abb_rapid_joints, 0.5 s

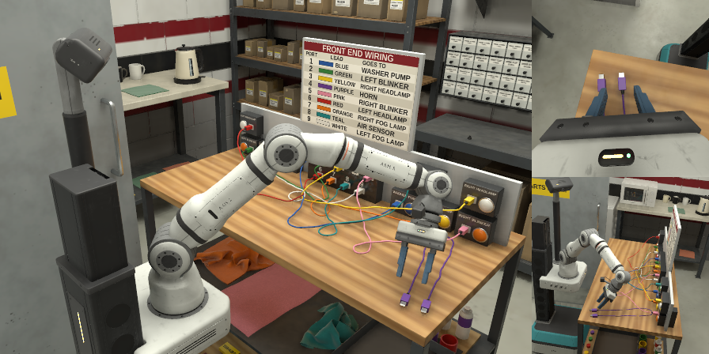R joints 45 40 71 -29 86 124, 398 -496 60, -52 -16 -84, -29 96 -1, 48. Torso joints 362. Base. Camera -522 -926 748, 64 65 -41, 71 -70 0
MoveAbsJ [45.4,40.1,70.7,-29.0,86.4,124.4], vmax, fine, tool0;
g_MoveTo 47.7;
Set_torso [361.7];
Set_base [0.0,0.0,0.0];

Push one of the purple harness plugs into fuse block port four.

MoveAbsJ [45.8,40.1,72.1,-29.1,85.1,124.8], vmax, fine, tool0;
g_MoveTo 25.7;
Set_base [0.1,0.0,0.0];
